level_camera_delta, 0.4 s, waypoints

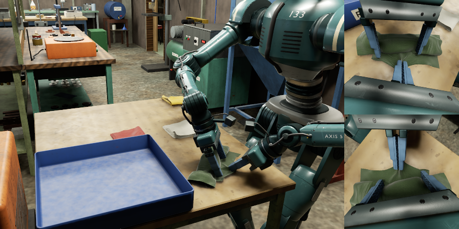R 157 496 841, 40 91 -10, -24 1 -97, 100. L 198 499 830, -61 70 38, 53 1 85, 3. Base. Camera 518, 1 37 93, 100 -2 0

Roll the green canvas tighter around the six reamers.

R498501500500500501499 L507501497499500499502 B500500500
